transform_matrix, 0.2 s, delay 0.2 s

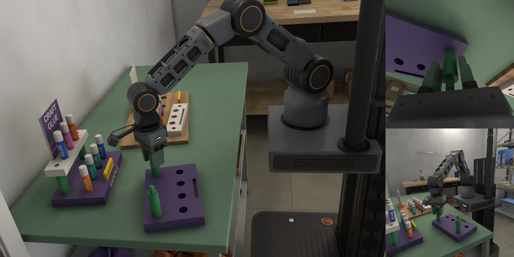R 501 296 86, 0 0 -100, 70 -72 0, 34. Base. Camera 197 1151 678, 18 -85 -49, -98 -15 -10
matrix: 0.717 0.697 -0.002 0.501 0.697 -0.717 0.003 0.296 0.001 -0.004 -1.000 0.086; gripper: 0.034
base: 0.000 0.000 0.000

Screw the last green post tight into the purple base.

matrix: -0.103 0.995 0.000 0.501 0.995 0.103 0.003 0.296 0.003 0.000 -1.000 0.085
